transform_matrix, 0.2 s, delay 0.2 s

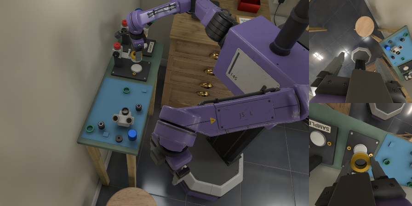R 309 -514 128, 0 0 -100, 23 97 0, 57. L 576 113 405, 0 0 -100, 0 -100 0, 94. Camera 749 259 1012, -34 -44 -83, -85 53 6
right matrix: -0.974 0.227 -0.001 0.309 0.227 0.974 0.001 -0.514 0.001 0.001 -1.000 0.128; gripper: 0.057
left matrix: 1.000 0.000 0.000 0.576 0.000 -1.000 0.000 0.113 0.000 0.000 -1.000 0.405; gripper: 0.094

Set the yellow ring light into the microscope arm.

right matrix: -0.974 0.228 0.000 0.309 0.228 0.974 0.001 -0.515 0.000 0.000 -1.000 0.128; gripper: 0.072
left matrix: 1.000 0.001 0.000 0.576 0.001 -1.000 0.000 0.113 0.000 0.000 -1.000 0.405
